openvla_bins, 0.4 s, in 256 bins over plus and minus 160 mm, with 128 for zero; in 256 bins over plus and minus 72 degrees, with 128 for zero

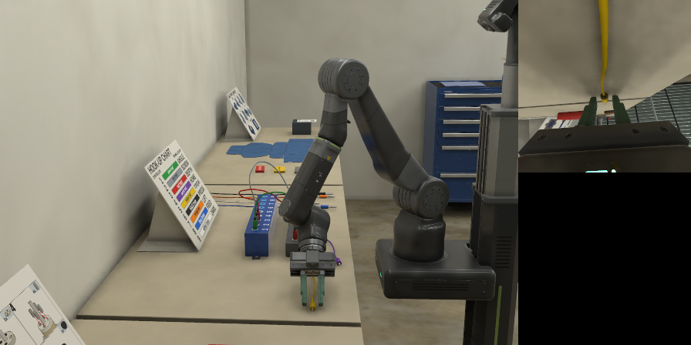R 129 309 1465, -5 81 -58, 100 0 -9, 28. Base. Camera 1487, -2 -97 -25

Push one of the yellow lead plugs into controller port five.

128 131 128 128 128 128 0 128 128 128
